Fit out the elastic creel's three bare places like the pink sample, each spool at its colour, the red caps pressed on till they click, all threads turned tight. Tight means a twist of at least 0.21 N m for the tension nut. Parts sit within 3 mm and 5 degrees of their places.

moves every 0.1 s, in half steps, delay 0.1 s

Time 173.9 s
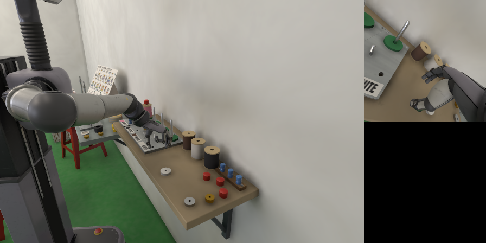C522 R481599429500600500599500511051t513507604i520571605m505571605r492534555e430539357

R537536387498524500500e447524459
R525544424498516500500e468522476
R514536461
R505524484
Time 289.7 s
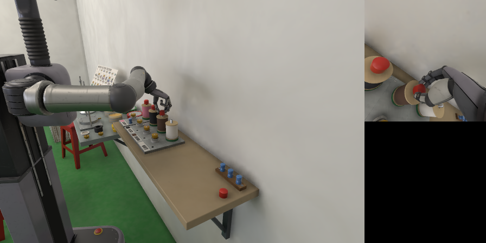C522 R477585495500600500597500526018t513523604i520552605m505554605r492536547e454545413

R500530500
R500538500
hold
R502536500
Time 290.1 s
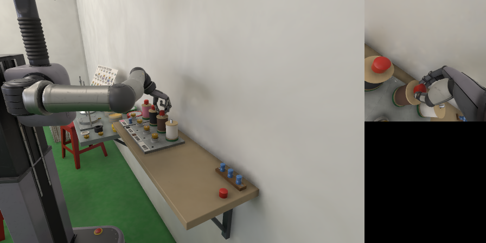C522 R477585496501600501597499526017t513523604i519552606m504554605r492536547e454546413

hold
hold
hold
R502516498e500508498
R502500498e500502500
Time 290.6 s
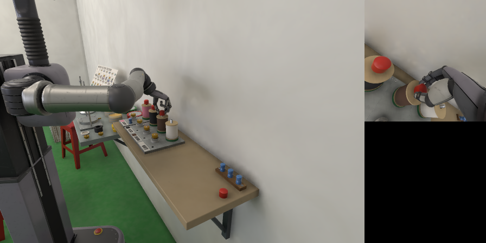C522 R477586496501600501597498526017t513523604i519552605m503553604r492536547e454546413

R502494498e500498502
R500492498e500498500
R500492498
hold
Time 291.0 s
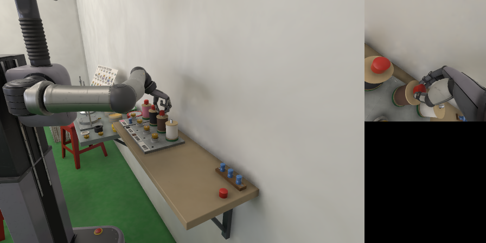C522 R477585496500600499597500526017t514522604i519552606m503553605r492536547e454546413

hold
R500492498t502525491i499487495m501489495
Rt500509498i500495499m500496499
Rt500499500i500501500m500501500
R498488498t500498500i499502500m499502500
R500472496500502498500t500498500i499503500m500503500
